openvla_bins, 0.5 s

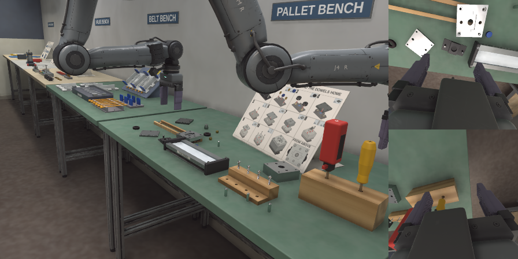R 494 48 698, -4 96 29, 58 26 -77, 94. L -94 -101 1194, -4 96 29, 58 26 -77, 94. Base. Camera 408, 4 -96 -29

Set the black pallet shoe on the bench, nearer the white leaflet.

128 133 129 128 128 128 255 128 133 129 128 128 128 255 128 128 128
